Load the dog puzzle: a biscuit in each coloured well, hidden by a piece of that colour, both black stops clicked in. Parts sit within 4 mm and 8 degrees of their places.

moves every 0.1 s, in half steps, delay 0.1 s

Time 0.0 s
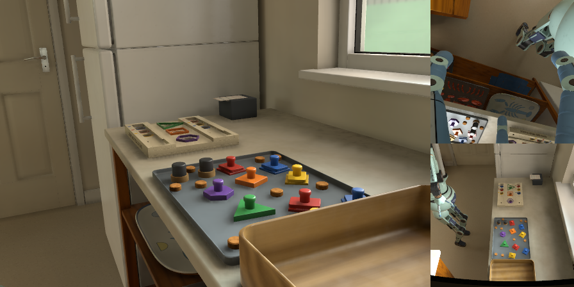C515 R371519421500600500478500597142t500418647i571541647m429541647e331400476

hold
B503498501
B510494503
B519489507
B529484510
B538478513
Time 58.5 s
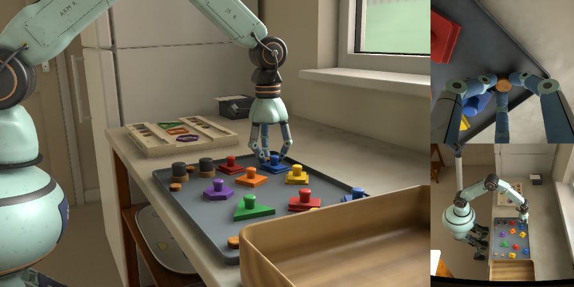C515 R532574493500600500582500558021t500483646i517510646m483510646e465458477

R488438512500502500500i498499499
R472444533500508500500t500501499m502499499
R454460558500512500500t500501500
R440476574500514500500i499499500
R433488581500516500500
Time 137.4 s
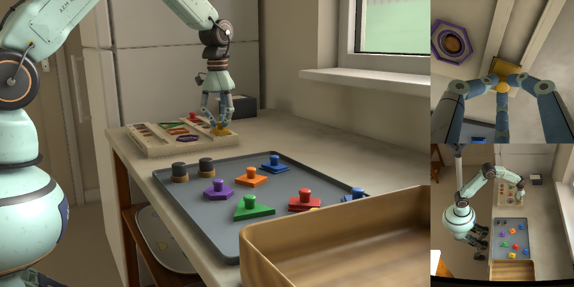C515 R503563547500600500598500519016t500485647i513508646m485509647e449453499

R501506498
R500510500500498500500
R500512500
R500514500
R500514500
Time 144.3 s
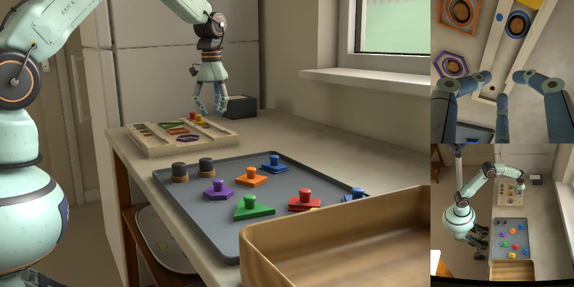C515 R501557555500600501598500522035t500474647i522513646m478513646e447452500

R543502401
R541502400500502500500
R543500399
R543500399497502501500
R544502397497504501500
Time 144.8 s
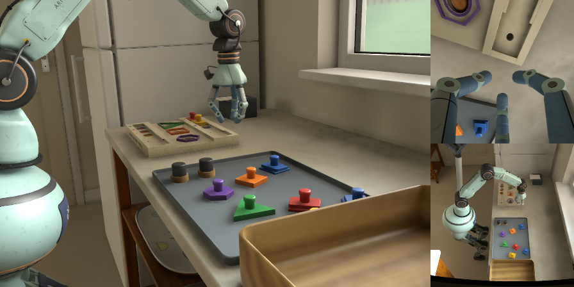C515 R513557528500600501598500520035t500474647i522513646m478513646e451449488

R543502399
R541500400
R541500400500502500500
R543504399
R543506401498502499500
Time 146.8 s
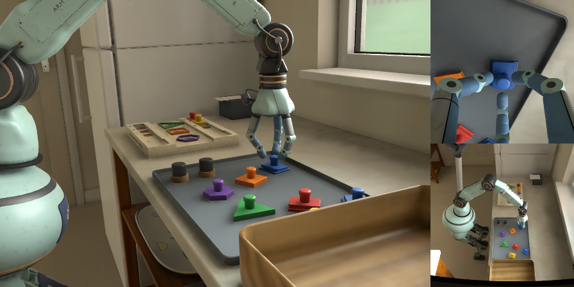C515 R533569479500600500599500516028t500479647i519511647m481511646e464456471

Rt500505500i496497500m504497500
Rt500505500i496497500m504497500
R500500500t500505500i496498500m504498500
Rt500501499i498499499m501499499
Rt500506497i492495496m508495496
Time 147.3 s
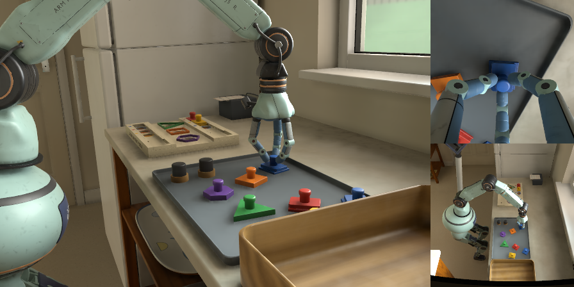C515 R533570479500600500599500516018t500484647i515509647m484509647e464456471

R500500500t500511494i485491491m515491491
R500490500t500515492i481489488m519489488
R500474500i482490489
R498452504m518491489
R494436513500502500500
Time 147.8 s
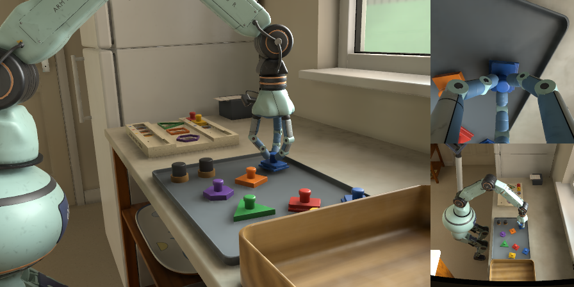C515 R533567479500600500599500516015t500485646i514508646m486508646e462454471

R484440541500504500500
R471456568500506500500
R461476588500508500500
R456488597500508500500
R454496602500508500500
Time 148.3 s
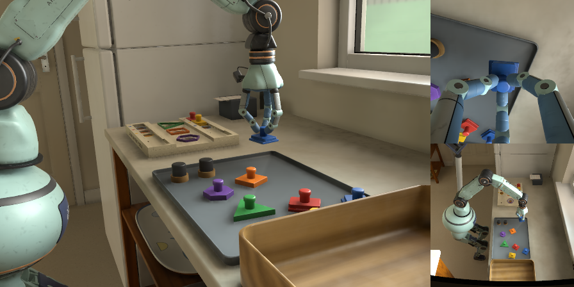C515 R526555495500600500599500510015t500485646i514508646m486508646e453447477

R455500600500510500500
R457500599502510501500
R457498599502508501500
R455500600502508501500
R454500602500508500500
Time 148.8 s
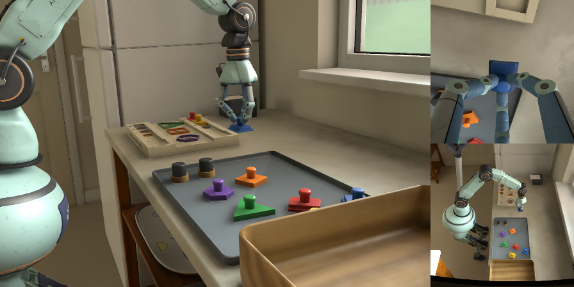C515 R514554523500600500600500502015t500485646i514508646m486508646e449447487

R459504596500508500500
R463512587502508501500
R470524566502506501500
R479534546502504501500
R489534524
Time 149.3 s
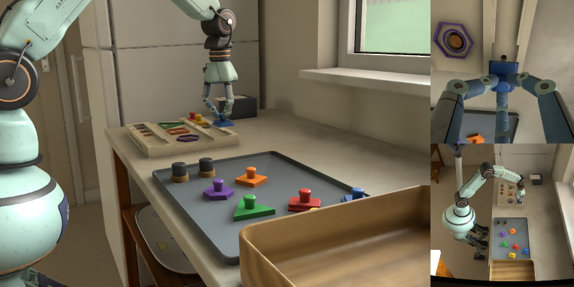C515 R504558545500600500600500495015t500485646i514508646m486508646e448451497

R497526507
R500516500500500500500
hold
hold
hold
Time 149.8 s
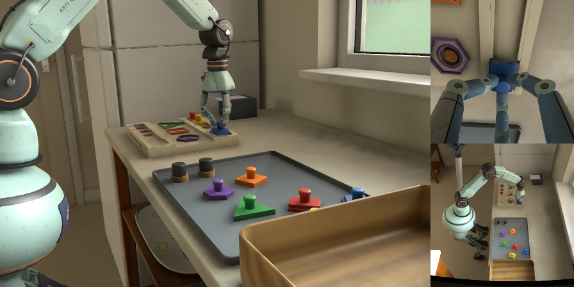C515 R503563547500600500600500495015t500485646i514508646m486508646e449453499

R501498498
R503500499500502500500
R503508499
R501514498
R500518500
R500516500
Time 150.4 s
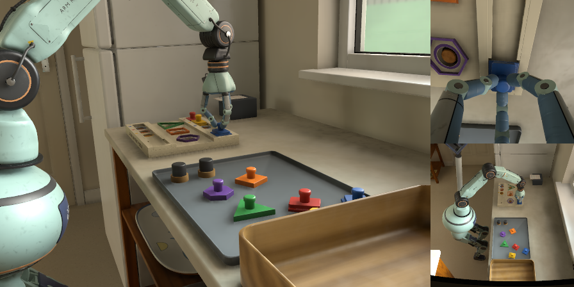C515 R503565547500600500600500494015t500485646i514508646m486508646e450454499

R500510500
hold
hold
R496506509
R493506521
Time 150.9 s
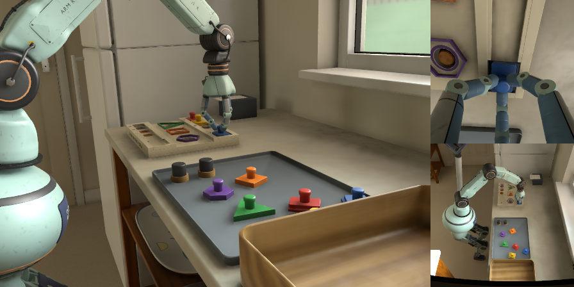C515 R503566547500600500600500494015t500486645i514508646m485508646e450454500

R485504539t500512494i482491490m518490490
R477504556
R473506569
R471506575
R469504578
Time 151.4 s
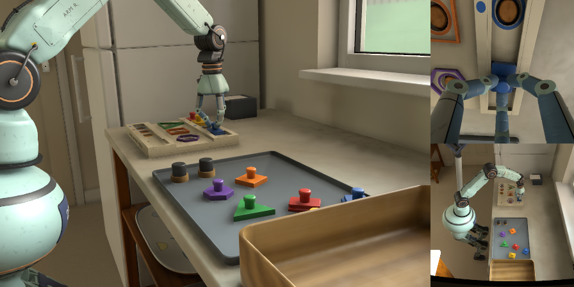C515 R497566562500600500600500494015t500485645i513508646m485508646e448458507

R469506578
R472506571
R476506557
R483506543
R489506528
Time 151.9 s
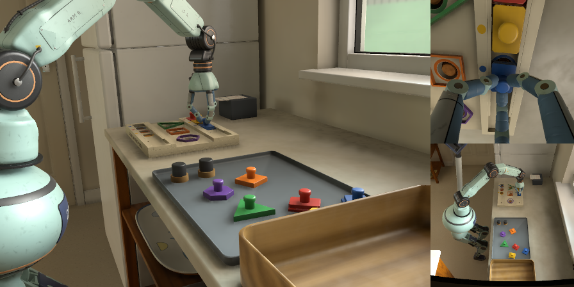C515 R490566578500600500600500494015t500485645i513508646m485508646e446464515

R495506515
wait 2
Rt500509496i487493493m514493493
Rt500503499i495497498m505497498
Rt500499500i501501500m499500500
R499506502t500497500i503502500m498502500
Rt500495500i504503500m496503500
Rm497502500
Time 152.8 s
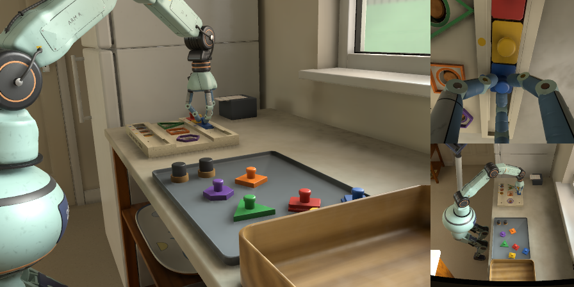C515 R490566580500600500600500494020t500483646i515509646m483509646e445465517

Ri503501500m498501500
Rt500498500i503501500
R500498500t500498500m499501500
R500490500t500498501i502501501
R501478498
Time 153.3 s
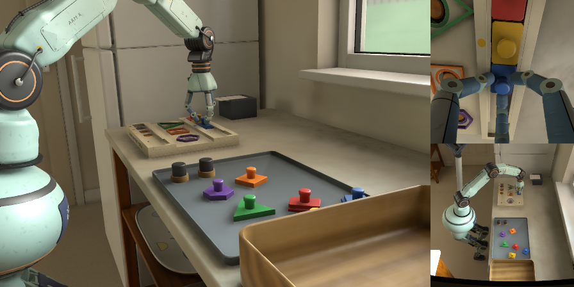C515 R490566580500600500600500494029t500478646i519511646m480511646e445464516

R500464485
R501456468t500493500i505503500m495503500
R502464437i506503500
R505480412
R504492399m497502500
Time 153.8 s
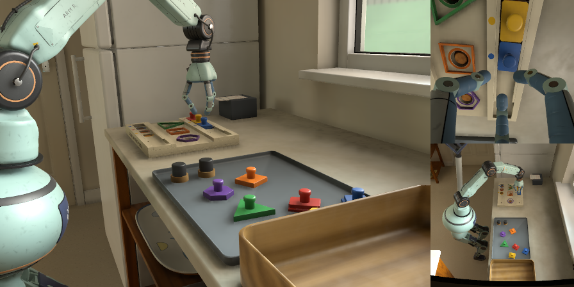C515 R490557567500600500600500494041t500471647i525514647m475514646e443454507

R503498396t500499500
R504500394
R504500394
R504500394
R504500394
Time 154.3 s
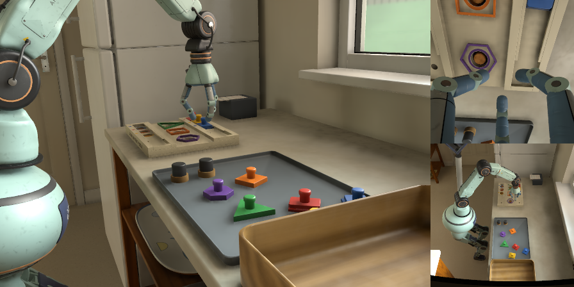C515 R492557539500600501600500494044t500470647i526515647m474515646e440442491

R503500396
R503502396
R503502396
R505500397
R505500397
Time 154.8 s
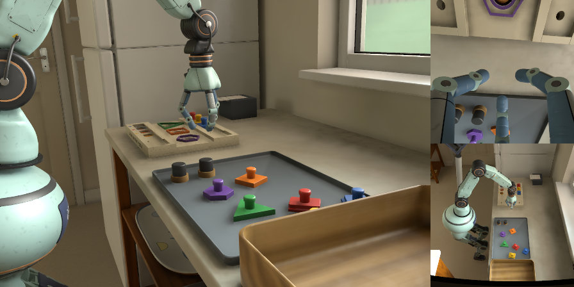C515 R493557510500600501600500494044t500470647i526515647m474515646e437436479

R505502397
R504504399
R503506401
R504510409
R502512427
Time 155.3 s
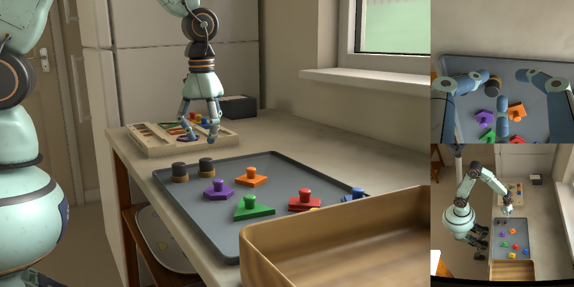C515 R494559483500600501600500494044t500470647i526515647m474515646e435434470

R501512448
R502508472
R501504487
R500502496500500500500
R500500500
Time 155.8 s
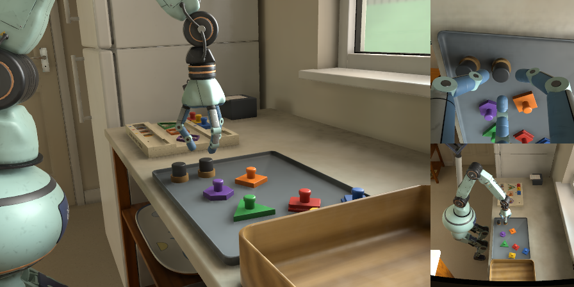C515 R495561475500600500600500494044t500470647i526515647m474515646e436434468

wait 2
R500500500
R498504499
R496510500
R496522500
R497532501
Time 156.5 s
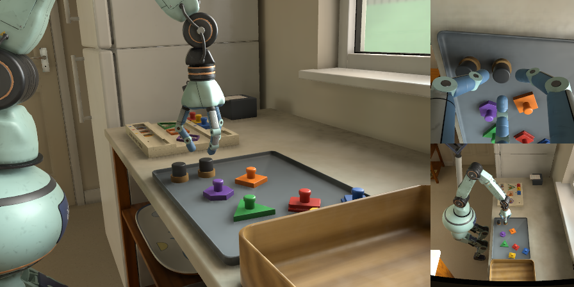C515 R494562475500600500600500494044t500470647i526515647m474515646e438435469

R500534500t500505500i495498500m504498500
R500526500
R500516500t500505500i495497500
Rt500505500i495497500m504498500
Rt500505500i496497500m504498500
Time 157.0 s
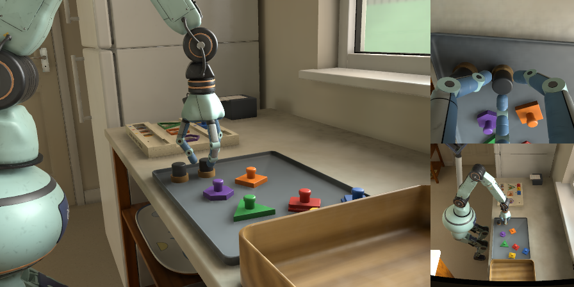C515 R494569475500600500600500494034t500475647i521513647m477513646e442437469

Rt500505500i495497500
Rt500505500i495497500m504498500
Rt500507497i491495496m508495497
Rt500522488i473484481m527484483
R500494500t500534476i460477463m540477465
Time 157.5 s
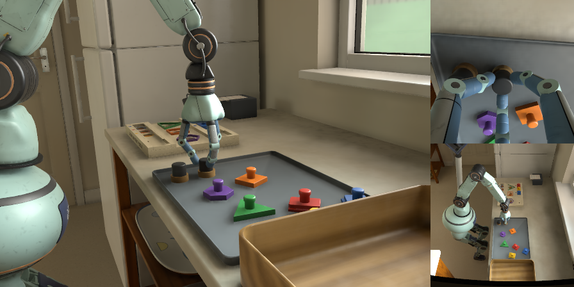C515 R494569475500600500600500494025t500481646i517510647m480511646e442437469

R500484500t500536474i458475458m543475459
R499466502i459476459
R500444504i459475460
R504438526
R508448556t500534476
